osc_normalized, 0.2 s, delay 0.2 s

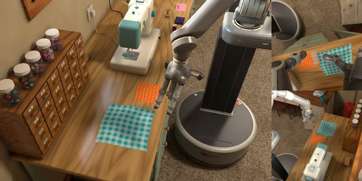R 521 -280 182, 0 0 -100, 95 -31 0, 46, tips 0 -43 169, 30 124 158, 0 27 160, -30 124 158. Camera 1350 -233 1022, -68 -19 -71, -26 97 -1

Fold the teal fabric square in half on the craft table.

[-0.013, -0.150, -0.115, -0.008, 0.001, -0.385, 0.57, 0.000, 0.012, 0.000, 0.000, 0.000, 0.000, 0.000, 0.000, 0.000, 0.000, 0.000, 0.000]
